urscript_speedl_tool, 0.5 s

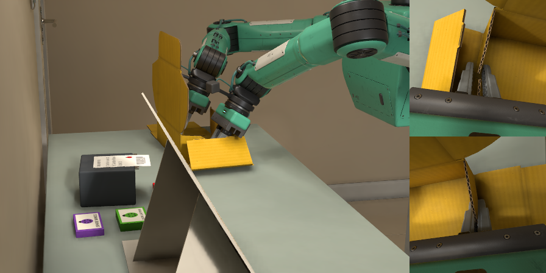R -72 476 1778, -42 90 -13, -29 0 96, 2. L 13 473 1556, -51 85 -16, -31 0 95, 16. Base. Camera 495, 0 26 96, 100 0 0

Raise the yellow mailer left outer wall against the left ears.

speedl(in_tool([0.005, -0.001, -0.008, 0.00, 0.03, 0.00]), a=5) # right
rq_move(255) # right
speedl(in_tool([0.000, -0.001, 0.001, 0.00, 0.00, 0.00]), a=5) # left
rq_move(255) # left
set_base([0.000, 0.000, 0.000])
